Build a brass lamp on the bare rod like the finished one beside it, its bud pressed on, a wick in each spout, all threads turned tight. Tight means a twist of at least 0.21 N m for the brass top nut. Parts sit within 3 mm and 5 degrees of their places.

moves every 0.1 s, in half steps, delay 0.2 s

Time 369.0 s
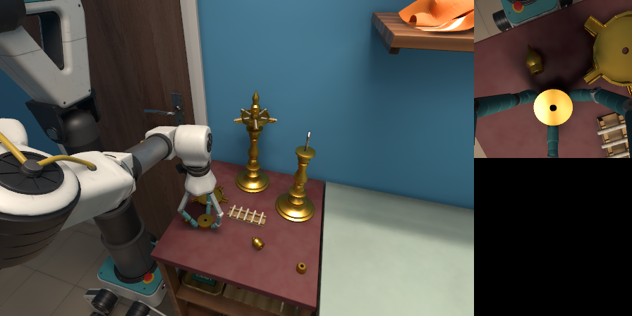C538 R477657371500600500592500539047t500470700i526515700m475514700e444551292

R498498502t500517495i480489493m519489493
Rt500518495i478487493m521487493
R500494502
R505476503
R511452506m521487493
R533418513e526450499
R557388519
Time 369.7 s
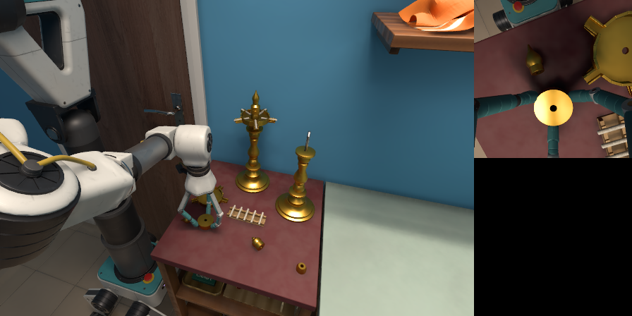C538 R478656371500600500592500538044t500472699i525515699m476514699e444551292

R579368524498500502500
R592362528
R598360530
R601360532498500502500e553418540
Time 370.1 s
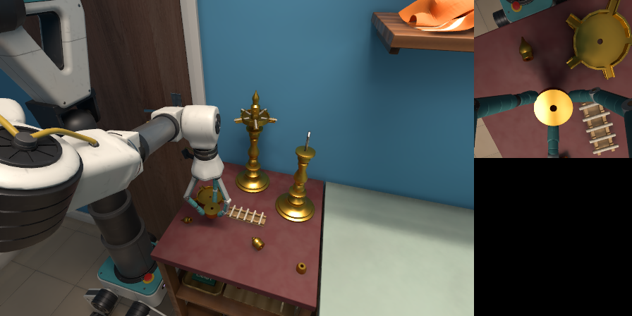C538 R485642373500600500592500538044t500472699i525515699m476514699e449543293

R601358534e553416546
R603358531498500502500e549416549
R603360531e546422556
R605362533500500502500e543424560
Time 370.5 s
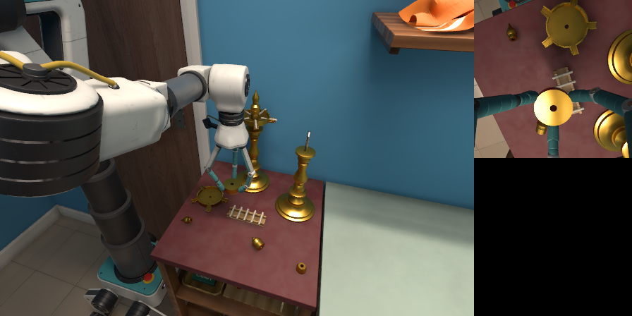C538 R500621377499600499592501538044t500472699i525515699m476514699e458530299

R607366535
R612370536
R620378536500500498500
R626392537
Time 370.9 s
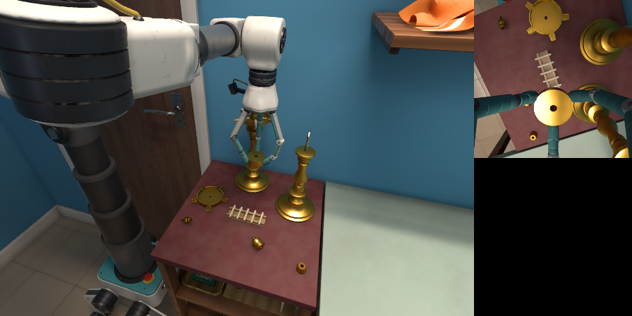C538 R517600381498600499592503538044t500472699i525515699m476514699e465518308

R622414538501500496500
R612440536501500494500
R592466528
R570484520
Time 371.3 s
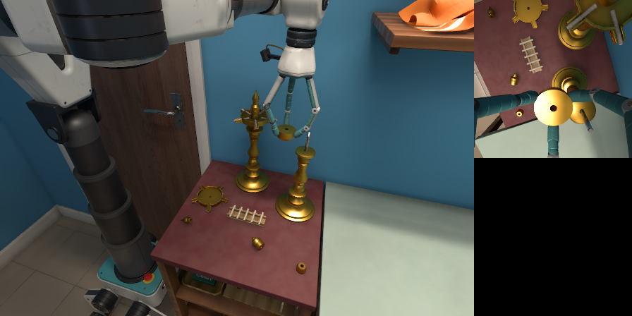C538 R537583387498600499592502538044t500472699i525515699m476514699e471510324

R544494513
Rt500516496m520486493
hold
hold
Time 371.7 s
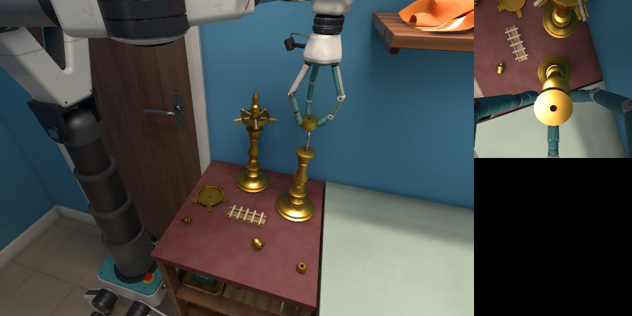C538 R550580390499600500592501538044t500472699i525515699m476514699e474509337

R498496502500500498500
hold
hold
R496500501
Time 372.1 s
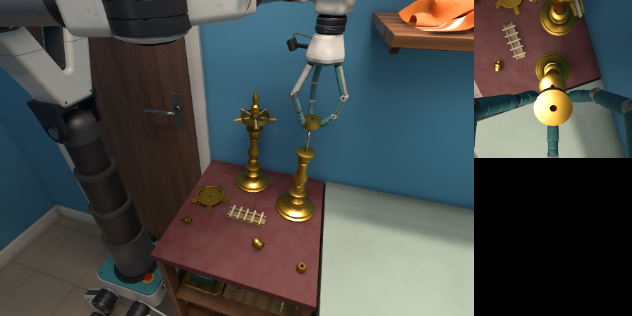C538 R551580391500600500592500539044t500472699i525515699m476514699e474509338

R494506501500500498500e501500494
R495510503e499502496
R496510503
R498510502
R498510502
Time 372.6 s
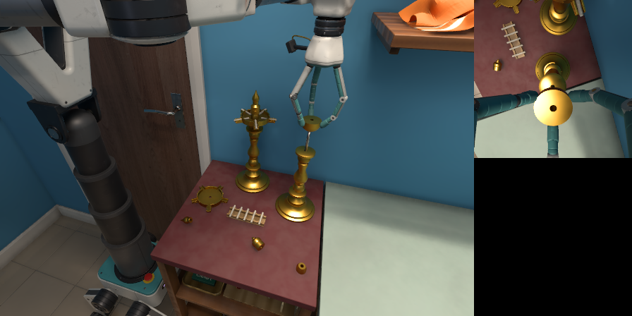C538 R551581390501600500592499539044t500472699i525515699m476514699e474509337

R496510503
R496510503
R496510503
R496510503
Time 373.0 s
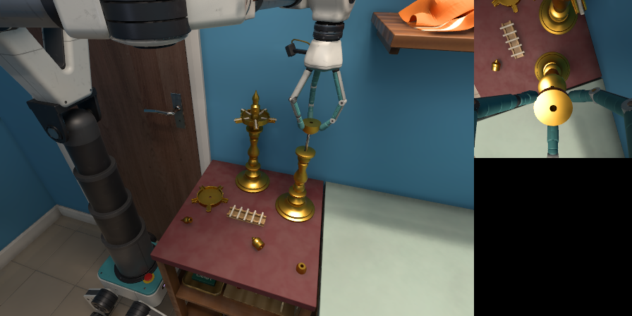C538 R551583391501600500592499539044t500472699i525515699m476514699e474510337

R498510502
R498510502
R498510502
R496508503
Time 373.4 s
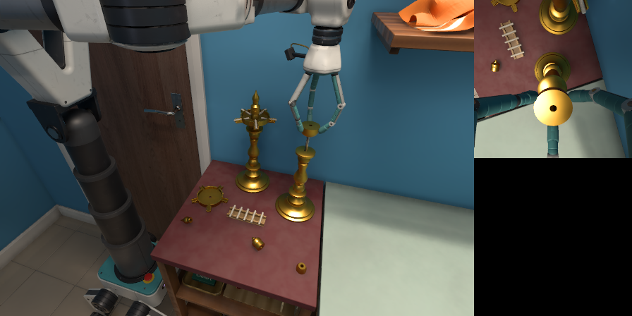C538 R551585391501600500592499539044t500472699i525515699m476514699e474511337

R496504503
hold
hold
R498498502i480486493m521486492
